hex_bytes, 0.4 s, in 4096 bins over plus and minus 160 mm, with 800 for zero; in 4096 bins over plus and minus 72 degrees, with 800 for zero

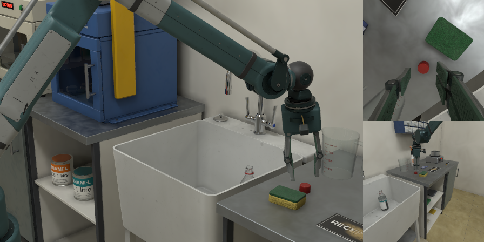R 375 721 1585, 13 99 5, -98 13 12, 62. Camera 1128, 0 34 94, 100 0 0

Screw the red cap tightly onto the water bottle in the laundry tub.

7F37E99E974C84F7AC9F6
